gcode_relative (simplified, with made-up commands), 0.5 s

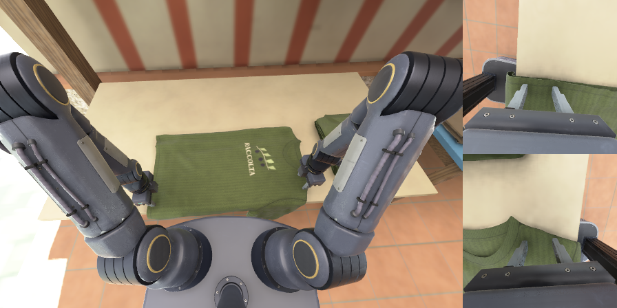R 345 -295 22, 0 0 -100, -99 -13 0, 50. L 271 310 21, 0 0 -100, 99 13 0, 50. Base. Camera 41 1 732, 52 0 -86, 1 -100 0

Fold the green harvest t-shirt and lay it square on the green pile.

T1 G91 G1 X0.3 Y0.2 Z-3.0
T2 G91 G1 X-0.6 Y0.3 Z-2.4
